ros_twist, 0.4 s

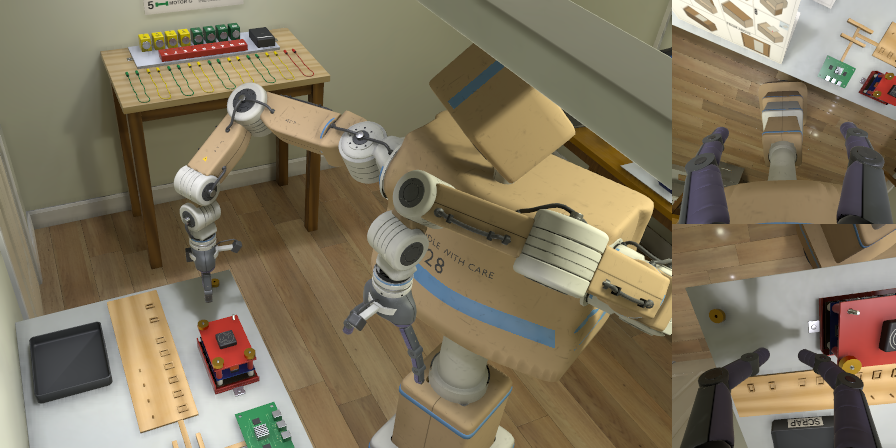R 201 -588 924, 0 0 -100, 56 83 0, 32, tips 0 -25 146, 0 24 146. L 284 -21 1233, 0 0 -100, 0 -100 0, 126, tips 0 75 146, 0 -74 147. Base. Camera 925 390 2095, -60 -50 -62, -66 75 5

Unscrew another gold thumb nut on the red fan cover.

right_twist: {linear: {x: 0.093, y: 0.091, z: 0.046}, angular: {x: 0.00, y: -0.02, z: -1.74}}
right_gripper: {position: 0.033}
right_thumb: {thumb_x: 0.000, thumb_y: 0.000, thumb_z: 0.000}
right_index: {index_x: 0.000, index_y: 0.000, index_z: 0.000}
left_twist: {linear: {x: 0.000, y: 0.000, z: 0.000}, angular: {x: 0.00, y: 0.00, z: 0.00}}
left_gripper: {position: 0.126}
left_thumb: {thumb_x: 0.000, thumb_y: 0.000, thumb_z: 0.000}
left_index: {index_x: 0.000, index_y: 0.000, index_z: 0.000}
cmd_vel: {linear: {x: 0.000, y: 0.000}, angular: {z: 0.000}}
